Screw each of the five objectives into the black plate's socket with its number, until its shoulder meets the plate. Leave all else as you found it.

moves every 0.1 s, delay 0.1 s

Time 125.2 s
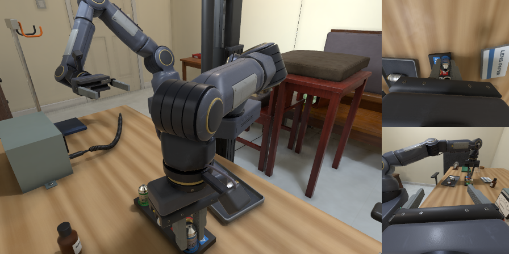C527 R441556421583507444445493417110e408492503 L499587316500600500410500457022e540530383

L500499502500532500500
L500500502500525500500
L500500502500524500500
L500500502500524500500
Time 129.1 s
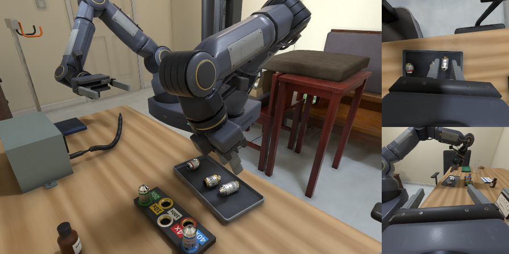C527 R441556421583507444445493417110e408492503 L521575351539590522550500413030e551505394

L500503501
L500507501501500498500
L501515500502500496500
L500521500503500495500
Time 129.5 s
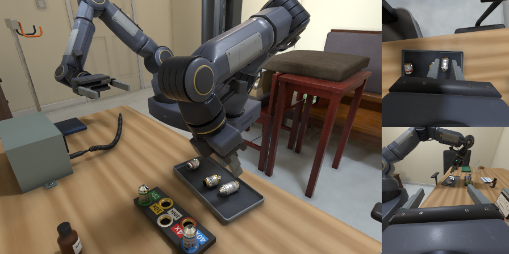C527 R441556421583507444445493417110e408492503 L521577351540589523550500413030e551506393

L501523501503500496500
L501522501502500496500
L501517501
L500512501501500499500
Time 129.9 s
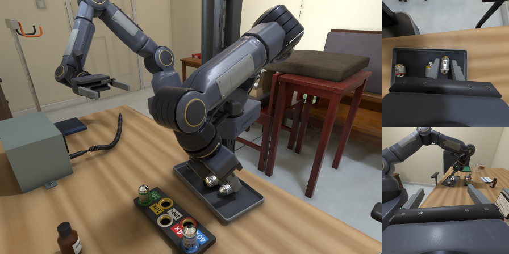C527 R441556421583507444444493417110e408492503 L521587351546585526550500413030e547512389

L500507501
L500504500
hold
hold
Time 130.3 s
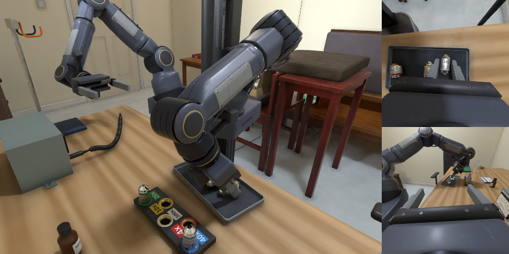C527 R441556421583507444445493417110e408492503 L521590351546585527550500413030e546515388

hold
L500499501499500500470
hold
L501499501500500500500
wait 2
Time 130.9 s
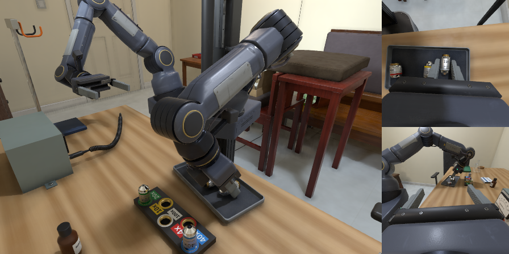C527 R441556421583507444445493417110e408492503 L521590351546585526550500413023e547515388

hold
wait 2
L500496501
L500492501499500502500
L498486500497500505500
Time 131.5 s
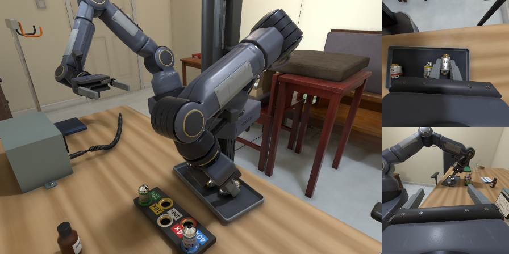C527 R441556421583507444445493417110e408492503 L521589351546585527550500413022e547515388

L497481498496500509500
L493480496494501514500
L490481493491502519500
L487484491489502524500
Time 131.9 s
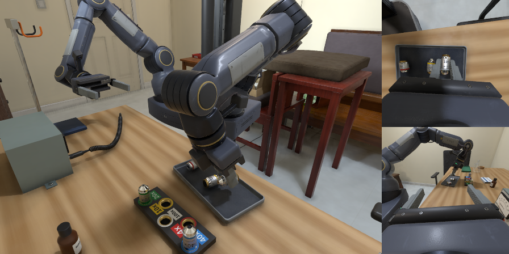C527 R441556421583507444445493417110e408492503 L519582349532593520549502413022e552509392

L485488489489501526500
L484489488488502527500
L483489488487502528500
L484488489487502528500
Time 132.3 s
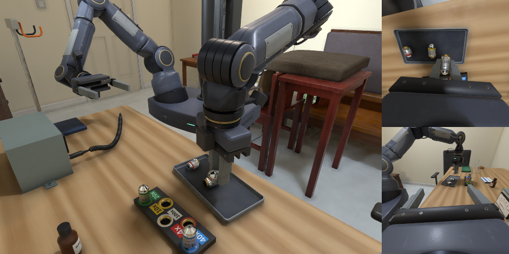C527 R441556421583507444445493417110e408492503 L513577344495600503545505411022e565502399

L484488489487502527500
L484491488487502527500e535510510
L483493488486502527500e542526504
L484496489486502527500e543538500
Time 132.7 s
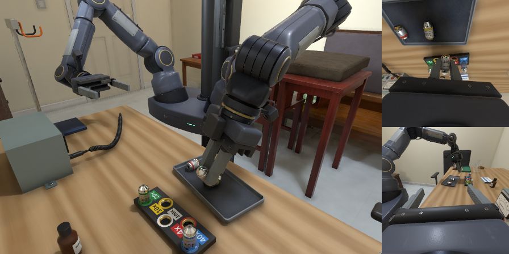C527 R441556421583507444445493417110e408492503 L506573339457589486541505409022e579502405

L485497489487501527500e539543499
L486499490488501524500e534549497
L487500491489501521500e528551496
L491500494491501515500e518540497
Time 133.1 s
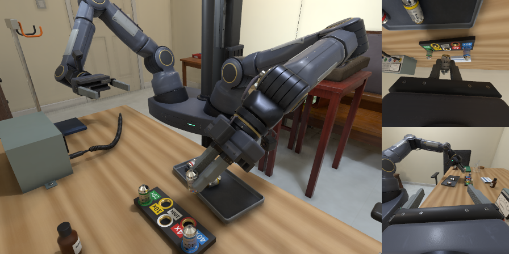C527 R441556421583507444445493417110e408492503 L499572335428564472537502407022e595519405

L495499497495500509500e509525498
L497499499498500504500
L499499501
hold
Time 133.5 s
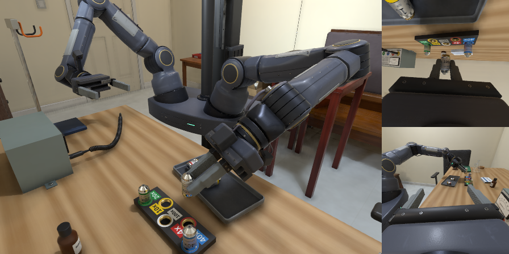C527 R441556421583507444445493417110e408492503 L497573333421553469537500407022e600531404

hold
L498501500
L494504499
L488509496
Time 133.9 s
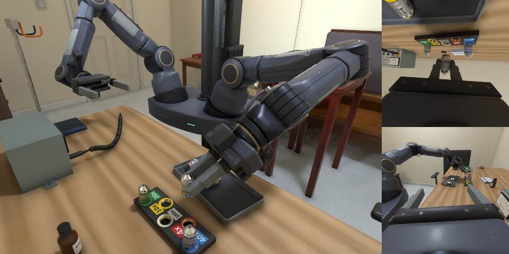C527 R441556421583507444445493417110e408492503 L497573333421554469537500407022e600531404

L483513494
L481515494
L481516494
L485514496
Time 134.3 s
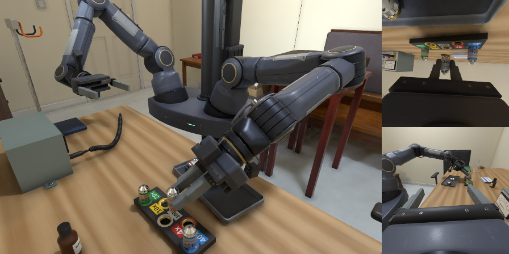C527 R441556421583507444444493417110e408492503 L489579330421554469537501407022e595534399

L491511498499500500500
L496507499
L499505500
L501503501
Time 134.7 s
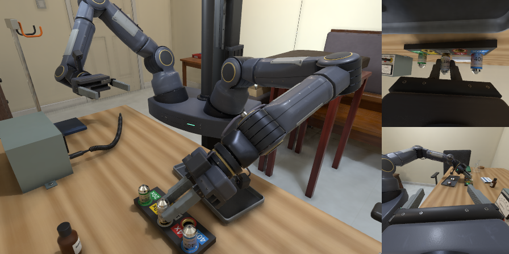C527 R441556421583507444445493417110e408492503 L486584329421553469537500407022e592537395

hold
L500500501
hold
hold
